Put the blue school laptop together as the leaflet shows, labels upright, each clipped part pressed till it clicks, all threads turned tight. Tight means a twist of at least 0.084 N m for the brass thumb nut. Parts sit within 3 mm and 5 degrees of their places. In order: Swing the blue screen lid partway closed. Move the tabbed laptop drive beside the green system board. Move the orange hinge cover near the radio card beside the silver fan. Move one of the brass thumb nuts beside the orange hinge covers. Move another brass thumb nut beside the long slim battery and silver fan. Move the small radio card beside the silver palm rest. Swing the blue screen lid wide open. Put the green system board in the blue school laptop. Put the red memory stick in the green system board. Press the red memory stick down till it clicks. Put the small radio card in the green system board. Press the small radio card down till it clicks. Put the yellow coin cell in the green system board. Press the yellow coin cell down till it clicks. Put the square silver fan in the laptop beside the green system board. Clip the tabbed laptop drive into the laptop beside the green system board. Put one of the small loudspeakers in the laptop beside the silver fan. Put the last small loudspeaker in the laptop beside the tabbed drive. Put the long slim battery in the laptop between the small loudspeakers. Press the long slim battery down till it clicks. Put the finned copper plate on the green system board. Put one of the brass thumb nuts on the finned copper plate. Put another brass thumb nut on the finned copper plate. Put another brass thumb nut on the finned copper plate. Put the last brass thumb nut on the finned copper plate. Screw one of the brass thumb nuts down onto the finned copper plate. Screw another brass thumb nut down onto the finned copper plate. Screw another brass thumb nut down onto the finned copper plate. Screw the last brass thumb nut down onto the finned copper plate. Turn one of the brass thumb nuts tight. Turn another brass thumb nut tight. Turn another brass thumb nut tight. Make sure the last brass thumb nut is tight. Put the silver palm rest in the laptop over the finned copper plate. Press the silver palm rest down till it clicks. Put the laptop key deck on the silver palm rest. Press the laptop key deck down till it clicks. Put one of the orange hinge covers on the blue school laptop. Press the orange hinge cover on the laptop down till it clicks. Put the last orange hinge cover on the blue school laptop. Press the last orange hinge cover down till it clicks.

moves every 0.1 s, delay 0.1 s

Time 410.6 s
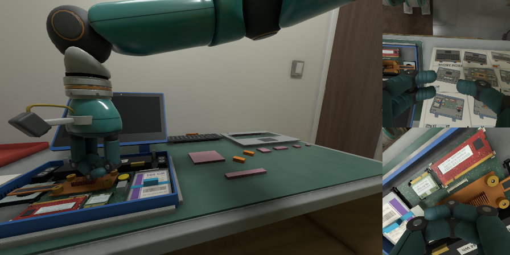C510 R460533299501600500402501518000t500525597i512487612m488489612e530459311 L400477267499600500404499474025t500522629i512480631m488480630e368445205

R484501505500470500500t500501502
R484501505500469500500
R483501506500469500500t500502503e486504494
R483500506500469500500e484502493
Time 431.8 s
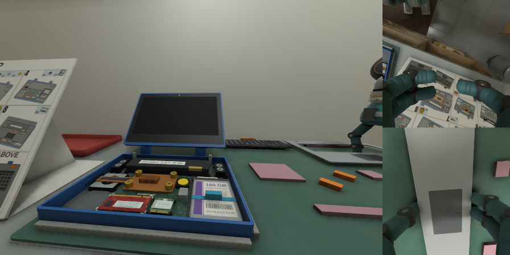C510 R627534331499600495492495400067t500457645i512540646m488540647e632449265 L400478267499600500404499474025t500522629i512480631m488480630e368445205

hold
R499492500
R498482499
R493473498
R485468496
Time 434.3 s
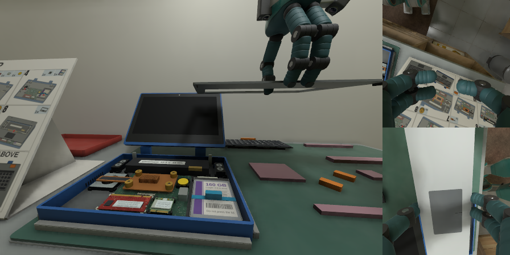C510 R537491303500600494492494400067t500457645i512540646m488540647e609447295 L400478267499600500404499474025t500522629i512480631m488480630e368445205

R457528486e461511528
R457528486500500500500e459512526
R456527487e455510523
R456527487
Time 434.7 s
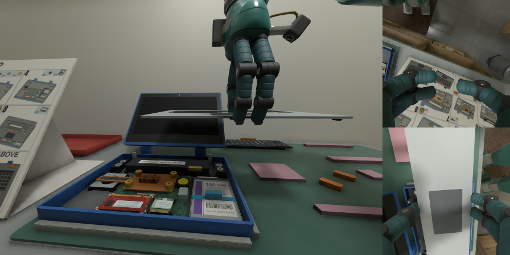C510 R518504297500600494492494400067t500457645i512540646m488540647e592451307 L401478267499600500404499474025t500522629i512480631m488480630e368445205

R457528487
R458528487
R460525488
R464523489
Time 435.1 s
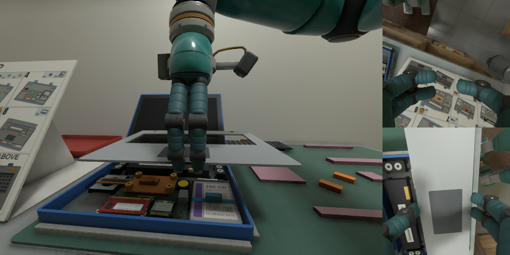C510 R496518290500600494492494400067t500457645i512540646m488540647e566461315 L401479267499600500404499474025t500522629i512480631m488480630e369445205

R474519491
R484514495501499500500e480504501
R492507498
hold
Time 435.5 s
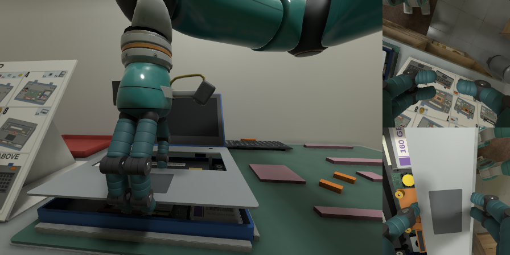C510 R486525287501600494493495400067t500457645i512540646m488540647e556463316 L401478267499600500403499474025t500522629i512480631m488480630e368445205

hold
R501500500
hold
hold
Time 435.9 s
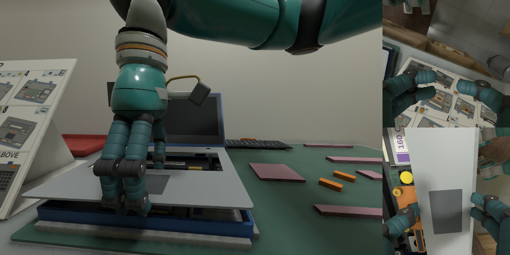C510 R486525287500600495493495400067t500457645i512540646m488540647e556463316 L401478267499600500404499474025t500522629i512480631m488480630e368445205

R503502503500501501500
R505504505
R504503503
hold
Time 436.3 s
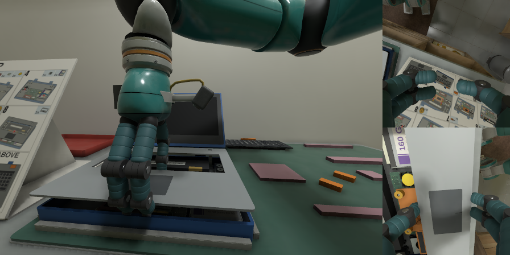C510 R487526288499600494492494400067t500457645i512540646m488540647e558464316 L401478267499600500404499474025t500522629i512480631m488480630e368445205

R500499500
hold
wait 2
R500501500
R500503500499500500500
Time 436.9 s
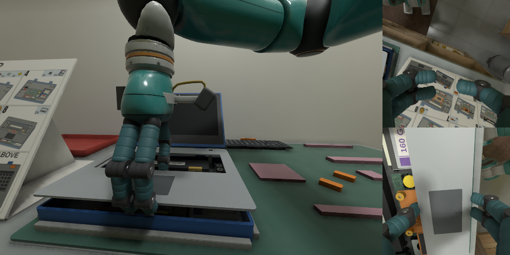C510 R488526288499600494492494400067t500457645i512540646m488540647e558464316 L400478267499600500404499474025t500522629i512480631m488480630e368445205

R500505500
R500505500
R500505500
R500505500
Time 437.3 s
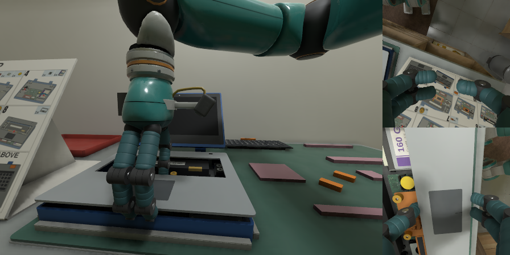C510 R488529288499600493492493401067t500457645i512540646m488540647e559465316 L400478267499600500404499474025t500522629i512480631m488480630e368445205

R500504500
R500504500
R500504500
hold
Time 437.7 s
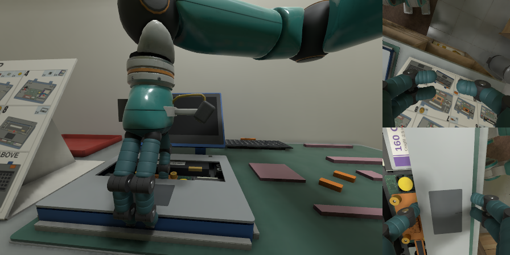C510 R487530288499600493492493401066t500457645i512540646m488540647e558467316 L401478267499600500404499474025t500522629i512480631m488480630e368445205

hold
Rt500522496i500483497m500482497
Rt500508500i500494500m500494500
Rt500499500i500501500m500501500
Rt500498500i500502500m500502500
Rt500497500i500503500m500503500
Rt500497500i500504500m500504500
Rt500492500i500508500m500508500
Rt500494500
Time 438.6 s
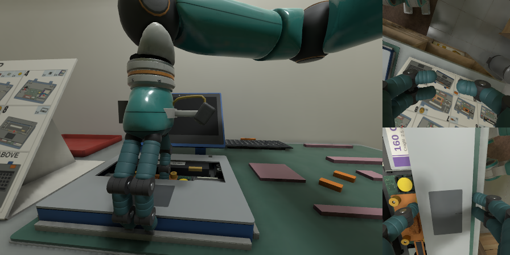C510 R488531288499600493492493401078t500451645i512546647m488546647e558467316 L400478267499600500404499474025t500522629i512480631m488480630e368445205

hold
hold
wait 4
R500499500
R500494500
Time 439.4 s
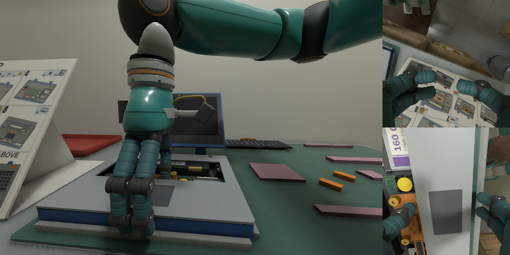C510 R488531288499600493492493401086t500447645i512551647m488551647e558467316 L400478267499600500404499474025t500522629i512480631m488480630e368445205

R500489502
R500489508501500500500
R500492515
R500495522502500500500
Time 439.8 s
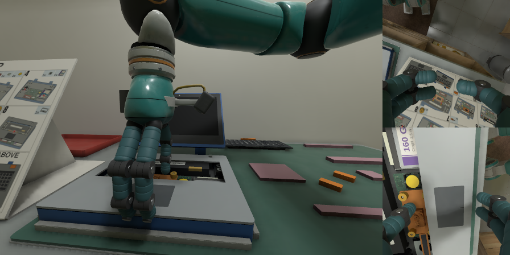C510 R488527290499600494492494400086t500447645i512551647m488551647e559465316 L400478267499600500404499474025t500522629i512480631m488480630e368445205

R500498527503500500500
R499500529503500499500
R499501528503500499500
R500500523
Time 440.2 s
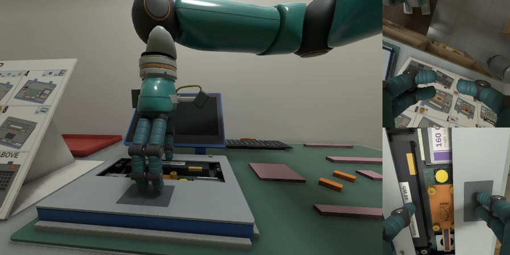C510 R487526304500600498492498400086t500447645i512551647m488551647e561464316 L400478267499600500404499474025t500522629i512480631m488480630e368445205

R500500517502500500500
R500500509
hold
hold
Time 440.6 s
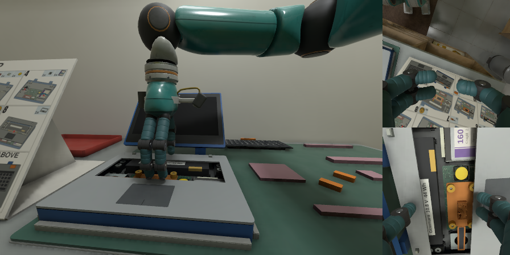C510 R487526308500600500493500400086t500447645i512551647m488551647e561464316 L400478267499600500404499474025t500522629i512480631m488480630e368445205

hold
R499502500500500499500
R499505500
R499506500
R500507501e500500500
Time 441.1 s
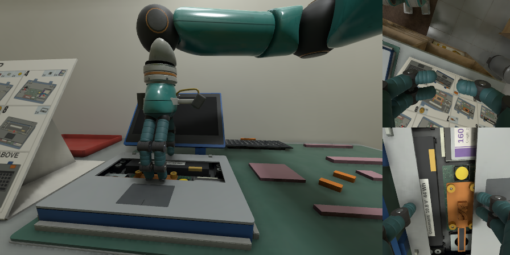C510 R487527308501600500493500400086t500447645i512551647m488551647e560465316 L400478267499600500404499474025t500522629i512480631m488480630e368445205

R500509500
R501512500
R501514500t500501500
R501516500
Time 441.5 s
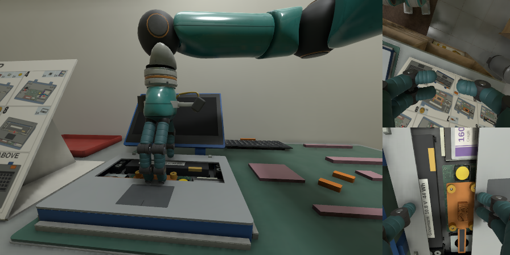C510 R486528308500600499493499400087t500447645i512551646m488551646e561465316 L401478267499600500404499474025t500522629i512480631m488480630e368445205

Ri500500501
hold
R501510500t500502501
R500505499i500499502m500499502
R500498499
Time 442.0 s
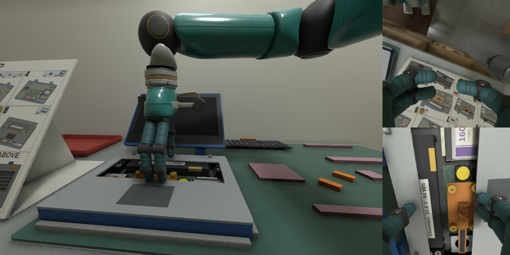C510 R487528309501600499493499400087t500447645i512551646m488551646e560465316 L400478267499600500404499474025t500522629i512480631m488480630e368445205

R500492499t500502501
R500487500
R500487500t500499500i500500499m500500499
R500491500
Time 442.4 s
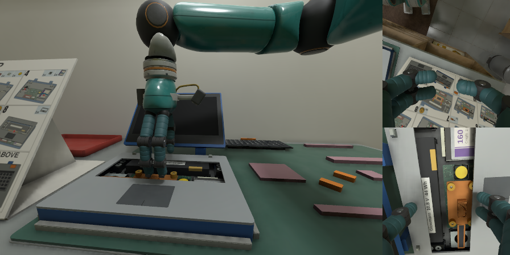C510 R487523308501600500493500400085t500449646i512551647m488551648e561462316 L401478267499600500404499474025t500522629i512480631m488480630e368445205

R500494500
hold
R500499500
hold
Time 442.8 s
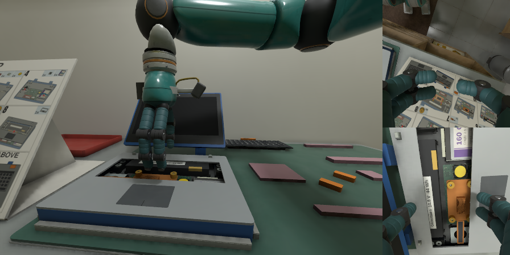C510 R487522308501600500493500400086t500448646i512551647m488551647e560461316 L400478267499600500404499474025t500522629i512480631m488480630e368445205

hold
R500496500
R500493500
R500492500
R500493500
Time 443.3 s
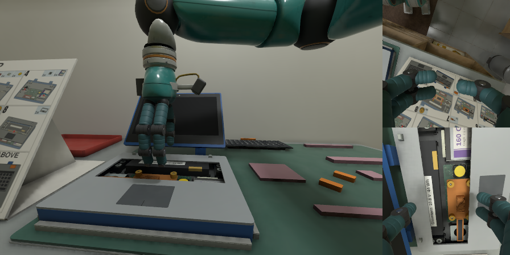C510 R487520308501600500493500400086t500448646i512551647m488551647e561461316 L400478267499600500404499474025t500522629i512480631m488480630e368445205

R500495500
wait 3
Rt500499500i500502500m500501500
Rt500493501i500507501m500507501
Rt500487501i500514501m500514501
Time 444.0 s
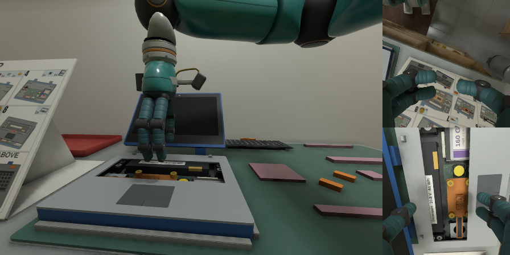C510 R487518308501600500492500400087t500447646i512552647m488551647e561459316 L400478267499600500404499474025t500522629i512480631m488480630e368445205

Rt500481500i500515501m500516501
Ri500516499m500516499
Rt500493500
Rt500496499
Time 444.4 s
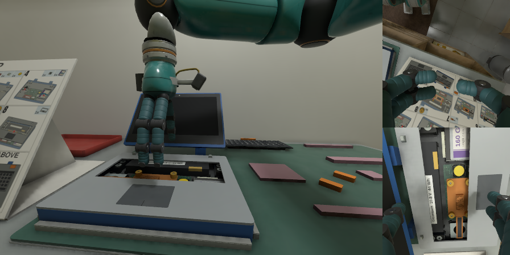C510 R487518308501600500493500400126t500428646i512571647m488571647e561460316 L401478267499600500404499474025t500522629i512480631m488480630e368445205

hold
hold
R500501491500506500500t500508500i500491500m500492500
R501501482499514500500t500512500i500488500m500488500
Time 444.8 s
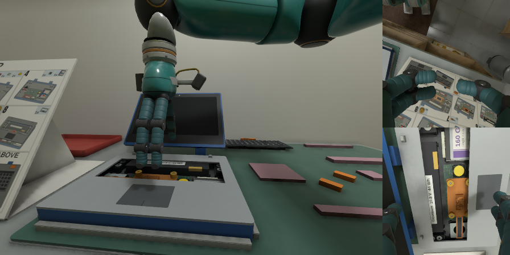C510 R487518308501600500493500400126t500426646i512574646m488574647e561460316 L401478267499600500404499474025t500522629i512480631m488480630e368445205

R507501478499523500500t500511500i500489500m500489500e504494499
R517501479499531500500t500508499i500489499m500489499
R533502489499535500500t500506500i500489500m500489500
R546503502498536500500t500506500i500488500m500489500
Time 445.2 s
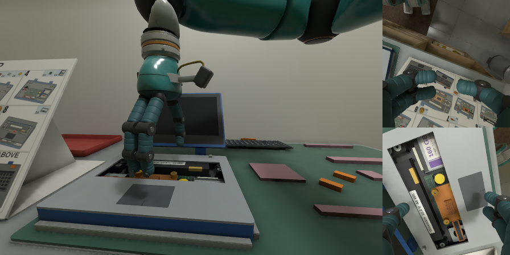C510 R492519299501600499455499411101t500440646i512558647m488558647e568458315 L400478267500600500404499474025t500522629i512480631m488480630e369445205

R551502510498536500500t500506500i500488500m500488500
R552502513498535499500t500507500i500495500m500495500
R552502513498534498500t500508500i500495500m500495500e553493479
R552502513498533498500t500508500e550492475
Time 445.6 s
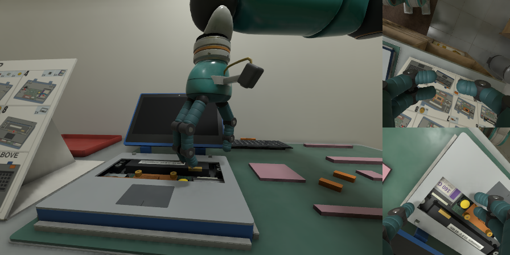C510 R514520303500600496415498447083t500447646i512547647m488547647e592456308 L400478267500600500404500474025t500522629i512480631m488480630e368445205

R552502514499533499500t500500499i500496500m500496500e547493471
R552503513499534498500t500510499i500488499m500487499
R552502514498534498500t500503500i500499500m500499500
R551503516498534498500t500508500i500495500m500495500
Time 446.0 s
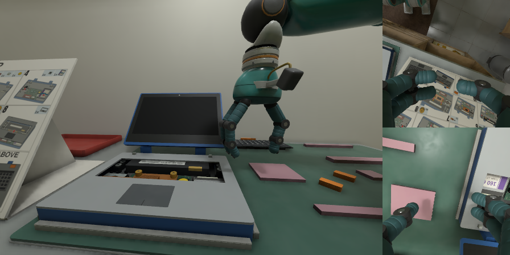C510 R537521309500600494400499497067t500455645i512539646m488539646e612454294 L401478267500600500404500474025t500522629i512480631m488480630e368445205

R546503522499536497500t500499500i500506500m500506500
R540503529498538497500i500504500
R530502538498539497500t500497500
R520503545499538497500
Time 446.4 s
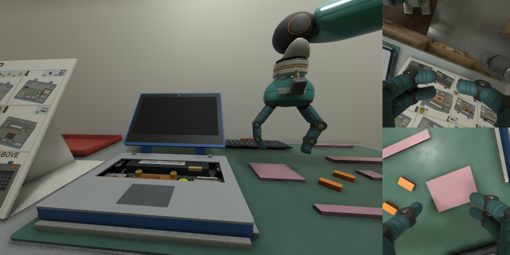C510 R554522319499600492410503544068t500457645i512542646m488542647e619453287 L400478267500600500404499474025t500522629i512480631m488480630e368445205

R510503550499536496500e484505519
R504503552499535496500e477506525
R500502553499534496500e472506528
R499502553499533497500
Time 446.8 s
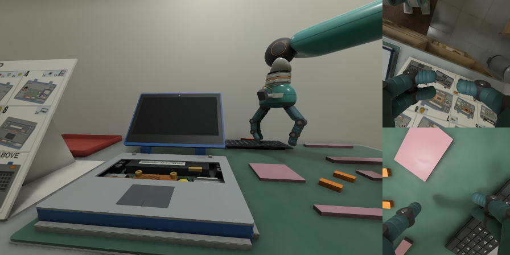C510 R560523343499599489454509588071t500455645i512543646m488544646e610456297 L400478267499600500404499474025t500522629i512480631m488480630e368445205

R499501551499531497500
R499502546500528496500
R498502534500521497500
R498501523500514498500
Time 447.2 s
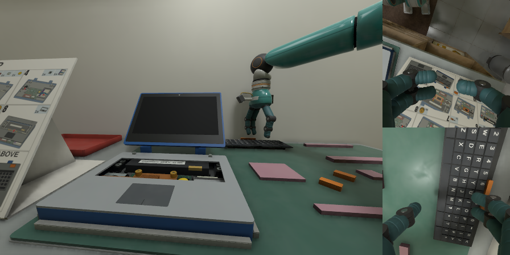C510 R559524363499599487498513599072t500455645i512543646m488544646e596460307 L400478267499600500404499474025t500522629i512480631m488480630e368445205

R499500512501507498500
hold
R500500500501500500500
hold
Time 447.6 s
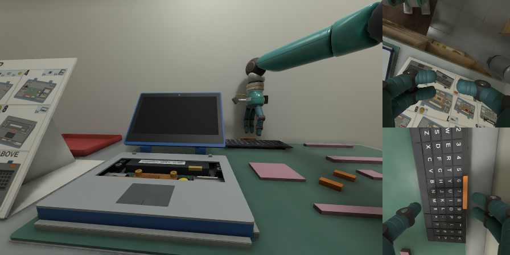C510 R559524368499599488508512599072t500455645i512543646m488544646e593461308 L401478267499600500404499474025t500522629i512480631m488480630e368445205

R499501500
R497507500
R496515500
R496517499
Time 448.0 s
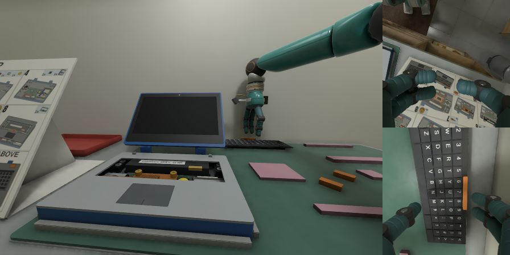C510 R558526368499599488508512599072t500455645i512543646m488544646e593462309 L400478267499600500404499474025t500522629i512480631m488480630e368445205

R496515499
R497509496
R498503492
R499500491
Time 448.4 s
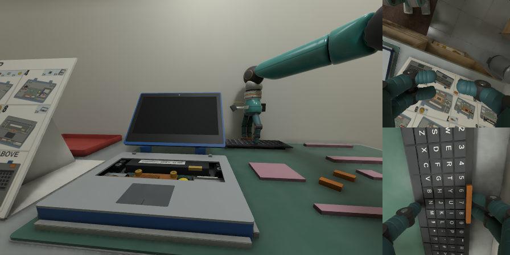C510 R557531366499599488507512599072t500455645i512544646m488544646e594464308 L400478267499600500404499474025t500522629i512480631m488480630e368445205

R500499492
R500496496
R500493499e500492499
R499488501e499492499
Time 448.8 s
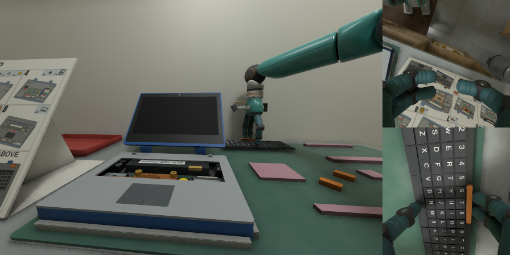C510 R557530364499599488507512599072t500455645i512544646m488544646e596463307 L400478267499600500404499474025t500522629i512480631m488480630e368445205

R499485500e500494499
R500491500
hold
R500500500
